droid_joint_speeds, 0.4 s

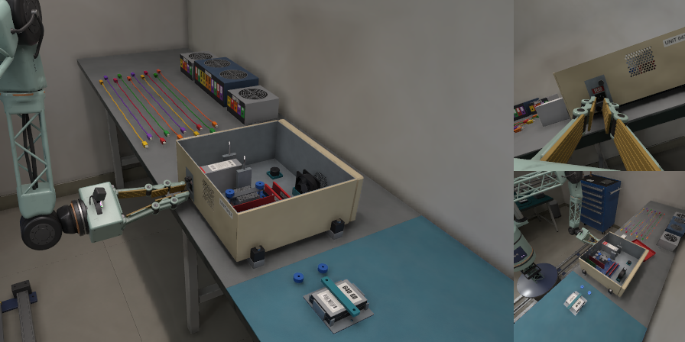R joints -66 74 120 -114 95 39, 604 520 843, 100 0 -1, 0 -89 -45, 19. Torso joints 149. Base. Camera 283 -414 1512, 44 73 -52, 87 -49 5

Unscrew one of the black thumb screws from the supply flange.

[0.01, 0.01, 0.00, -0.01, 0.01, 0.42, 0.95, 0.000, 0.000, 0.000, 0.000]
